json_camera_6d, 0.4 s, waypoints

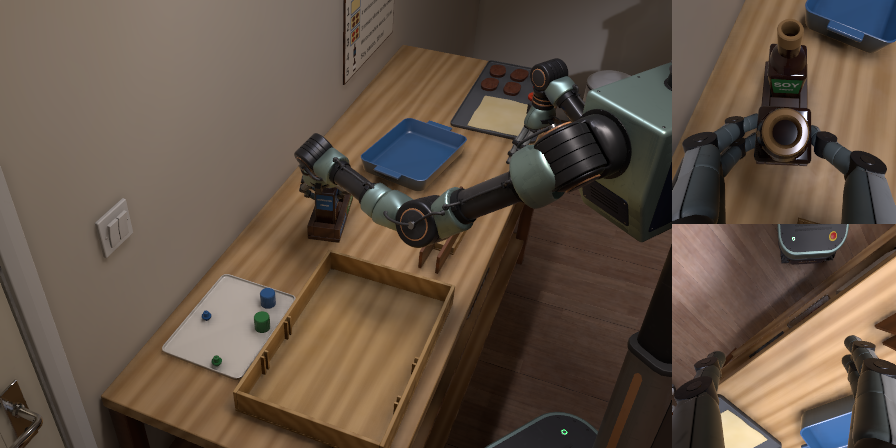R 534 -192 2002, 0 78 63, -86 33 -40, 126, tips 0 -75 146, 12 74 147, -12 74 147. L -23 -78 1862, 10 33 94, 98 13 -15, 46, tips 0 31 145, 12 -31 146, -12 -31 146. Base. Camera 1229, 0 -78 -63
{"right": {"position": [0.534, -0.192, 2.002], "rotation": [0.515, 0.537, -0.668, -0.857, 0.325, -0.399], "gripper": 0.126, "thumb": [0.000, -0.075, 0.146], "index": [0.012, 0.074, 0.147], "middle": [-0.012, 0.074, 0.147]}, "left": {"position": [-0.023, -0.078, 1.862], "rotation": [0.172, -0.934, 0.312, 0.980, 0.130, -0.151], "gripper": 0.046, "thumb": [0.000, 0.031, 0.145], "index": [0.012, -0.031, 0.146], "middle": [-0.012, -0.031, 0.146]}, "base": [0.000, 0.000, 0.000]}

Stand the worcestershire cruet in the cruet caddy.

{"right": {"position": [0.534, -0.192, 2.002], "rotation": [0.515, 0.538, -0.668, -0.857, 0.324, -0.400], "gripper": 0.126, "thumb": [0.000, -0.075, 0.146], "index": [0.012, 0.074, 0.147], "middle": [-0.012, 0.074, 0.147]}, "left": {"position": [-0.023, -0.076, 1.864], "rotation": [0.167, -0.931, 0.326, 0.981, 0.122, -0.154], "gripper": 0.031, "thumb": [0.000, 0.005, 0.136], "index": [0.012, -0.010, 0.140], "middle": [-0.012, -0.010, 0.140]}, "base": [0.000, 0.000, 0.000]}
